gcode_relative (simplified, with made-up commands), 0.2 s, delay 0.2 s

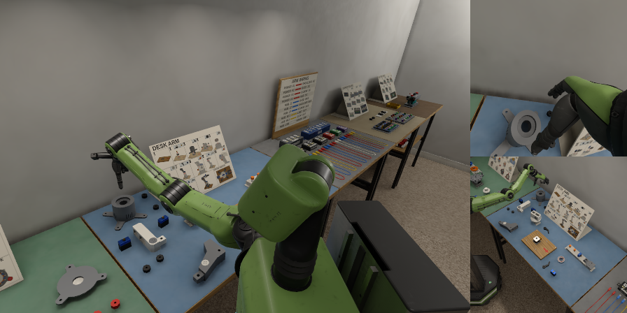R 528 -690 188, 0 0 -100, 24 -97 0, 96, tips 15 -12 123, 23 103 125, 7 106 125, -10 40 66. Base. Camera 199 324 826, -11 -88 -46, -99 9 6

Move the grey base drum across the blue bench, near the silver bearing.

G91 G1 X-0.1 Y0.0 Z-6.2
